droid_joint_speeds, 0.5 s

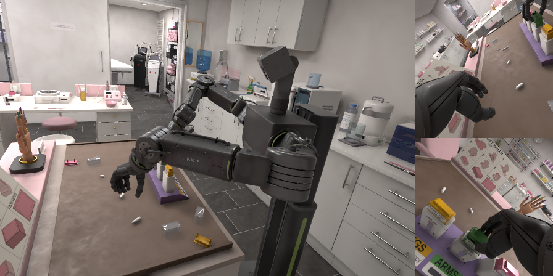R joints 120 51 -123 129 60 -53 72, 471 -132 994, 2 1 -100, 95 31 3, 18, tips 12 25 104, 17 55 105, 3 56 104, -10 54 102, -23 53 92. L joints 116 57 -114 96 110 -51 -11, 562 229 1053, 0 0 -100, -72 70 0, 30, tips 13 -18 104, 17 -61 105, 3 -61 105, -11 -61 102, -24 -63 92. Torso joints 704. Base. Camera 501 832 1452, -21 -91 -35, -98 18 10

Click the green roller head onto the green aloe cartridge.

[-0.02, 0.00, 0.00, -0.01, -0.02, 0.01, 0.01, 0.96, 0.004, 0.000, 0.001, 0.000, 0.000, 0.000, 0.000, 0.000, 0.000, 0.000, 0.000, 0.000, 0.000, 0.000, 0.000, -0.01, -0.01, 0.00, -0.02, 0.01, 0.00, -0.01, 0.62, 0.000, 0.000, 0.000, 0.000, 0.000, 0.000, 0.000, 0.000, 0.000, 0.000, 0.000, 0.000, 0.000, 0.000, 0.000, -0.001, 0.000, 0.000, 0.000]
